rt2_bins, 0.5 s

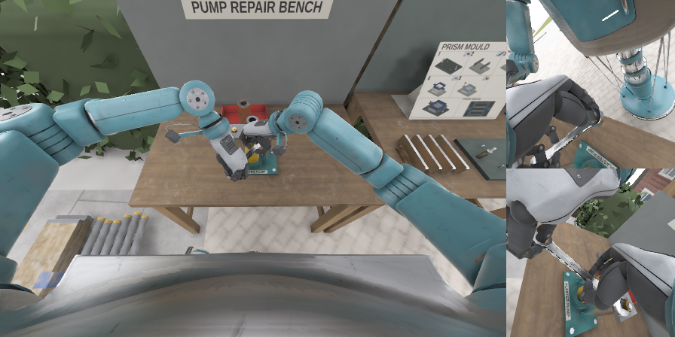R 450 -1 213, -4 8 -100, 60 80 4, 7, tips 16 31 106, 18 61 109, 6 45 63. L 354 58 224, 2 8 -100, 61 79 7, 0, tips 15 -40 124, 21 -53 125, 5 -53 125. Base. Head 0 58. Camera 112 0 648, 53 0 -85, 0 -100 0

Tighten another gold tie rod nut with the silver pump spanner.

0 115 106 129 127 128 185 255 128 128 128 128 128 128 128 128 128 105 83 129 130 129 185 255 129 128 128 128 128 128 128 128 128 128 128 128 128 128
